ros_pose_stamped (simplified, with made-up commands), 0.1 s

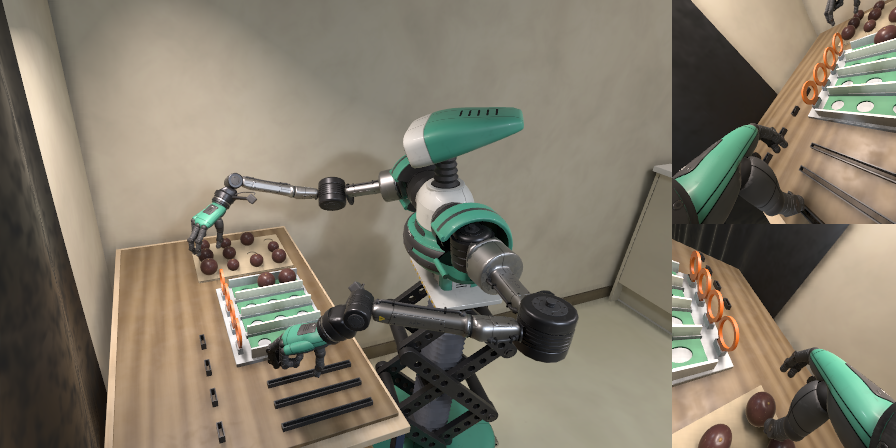R 715 -157 963, 12 13 -98, 65 74 17, 70, tips 15 4 124, 24 89 125, 6 89 125, -10 40 66, -21 39 60. L 465 379 978, 9 -3 -100, -94 34 -10, 71, tips 14 -4 125, 24 -90 126, 7 -89 125, -10 -40 66, -21 -39 59. Base. Camera 501 1096 1681, -13 -88 -45, -99 12 4
right_pose: {position: {x: 0.7150, y: -0.1570, z: 0.9630}, orientation: {x: 0.354, y: 0.931, z: 0.080, w: 0.033}}
right_gripper: {position: 0.0699}
right_thumb: {thumb_x: 0.0147, thumb_y: 0.0043, thumb_z: 0.1242}
right_index: {index_x: 0.0240, index_y: 0.0892, index_z: 0.1253}
right_middle: {middle_x: 0.0058, middle_y: 0.0892, middle_z: 0.1255}
right_ring: {ring_x: -0.0099, ring_y: 0.0401, ring_z: 0.0660}
right_little: {little_x: -0.0211, little_y: 0.0388, little_z: 0.0601}
left_pose: {position: {x: 0.4649, y: 0.3786, z: 0.9777}, orientation: {x: -0.575, y: 0.816, z: -0.040, w: 0.030}}
left_gripper: {position: 0.0708}
left_thumb: {thumb_x: 0.0145, thumb_y: -0.0037, thumb_z: 0.1247}
left_index: {index_x: 0.0241, index_y: -0.0896, index_z: 0.1257}
left_middle: {middle_x: 0.0067, middle_y: -0.0895, middle_z: 0.1251}
left_ring: {ring_x: -0.0096, ring_y: -0.0399, ring_z: 0.0657}
left_little: {little_x: -0.0214, little_y: -0.0390, little_z: 0.0593}
base: {forward: 0.0000, left: 0.0000, turn_left: 0.000}

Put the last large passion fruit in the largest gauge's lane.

right_pose: {position: {x: 0.7184, y: -0.1574, z: 0.9596}, orientation: {x: 0.355, y: 0.931, z: 0.081, w: 0.037}}
right_gripper: {position: 0.0700}
right_index: {index_x: 0.0239, index_y: 0.0894, index_z: 0.1253}
right_middle: {middle_x: 0.0058, middle_y: 0.0893, middle_z: 0.1255}
right_ring: {ring_x: -0.0100, ring_y: 0.0402, ring_z: 0.0661}
right_little: {little_x: -0.0208, little_y: 0.0388, little_z: 0.0600}
left_pose: {position: {x: 0.4646, y: 0.3785, z: 0.9780}, orientation: {x: -0.575, y: 0.817, z: -0.040, w: 0.030}}
left_gripper: {position: 0.0709}
left_thumb: {thumb_x: 0.0147, thumb_y: -0.0034, thumb_z: 0.1245}
left_index: {index_x: 0.0240, index_y: -0.0897, index_z: 0.1257}
left_middle: {middle_x: 0.0066, middle_y: -0.0895, middle_z: 0.1251}
left_ring: {ring_x: -0.0097, ring_y: -0.0401, ring_z: 0.0650}
left_little: {little_x: -0.0208, little_y: -0.0391, little_z: 0.0584}
base: {forward: -0.0001, left: -0.0001, turn_left: 0.000}
